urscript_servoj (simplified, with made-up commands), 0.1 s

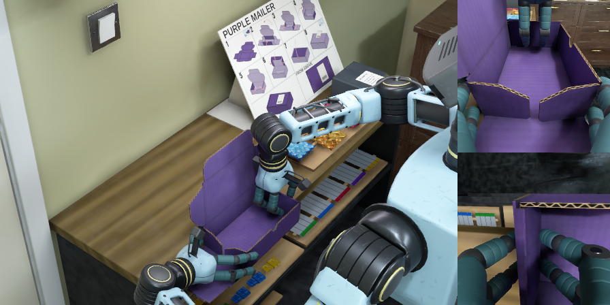R joints 75 16 -85 88 71 -99 -24, 460 -40 825, 1 -17 -99, -9 98 -17, 10, tips 19 -14 130, 19 12 130, -19 13 130, -19 -13 130. L joints 6 35 -9 94 107 -77 9, 444 146 827, 8 -95 -29, -100 -9 1, 112, tips 19 69 130, 19 -69 129, -19 -69 130, -19 69 130. Torso joints 630. Base. Camera -275 907 1879, 54 -58 -61, -73 -69 1
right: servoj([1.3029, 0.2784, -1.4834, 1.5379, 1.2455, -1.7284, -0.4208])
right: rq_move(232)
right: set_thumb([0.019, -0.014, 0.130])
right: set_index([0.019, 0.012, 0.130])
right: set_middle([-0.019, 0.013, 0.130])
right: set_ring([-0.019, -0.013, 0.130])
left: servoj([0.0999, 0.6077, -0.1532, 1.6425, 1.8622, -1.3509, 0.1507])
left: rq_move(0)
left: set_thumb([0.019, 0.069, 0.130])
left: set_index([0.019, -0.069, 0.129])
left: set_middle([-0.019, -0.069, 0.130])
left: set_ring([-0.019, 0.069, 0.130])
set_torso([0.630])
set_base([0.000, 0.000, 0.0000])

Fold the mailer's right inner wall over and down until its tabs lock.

right: servoj([1.2483, 0.4487, -1.3853, 1.6622, 1.3269, -1.5616, -0.4856])
right: rq_move(231)
right: set_thumb([0.019, -0.015, 0.130])
right: set_index([0.019, 0.013, 0.130])
right: set_middle([-0.019, 0.014, 0.130])
right: set_ring([-0.019, -0.014, 0.130])
left: servoj([0.0979, 0.6063, -0.1543, 1.6423, 1.8600, -1.3480, 0.1488])
left: rq_move(10)
left: set_thumb([0.019, 0.066, 0.131])
left: set_index([0.019, -0.066, 0.131])
left: set_middle([-0.019, -0.070, 0.129])
left: set_ring([-0.019, 0.068, 0.130])
set_torso([0.632])
